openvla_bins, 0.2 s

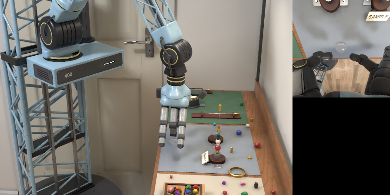R 101 113 1562, 1 92 39, -17 38 -91, 48, tips 0 -37 158, 30 125 157, 0 34 160, -30 125 157. Camera 765, -2 -92 -39

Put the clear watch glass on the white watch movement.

129 131 129 128 128 128 80 128 128 128 128 128 128 128 128 128 128 128 128
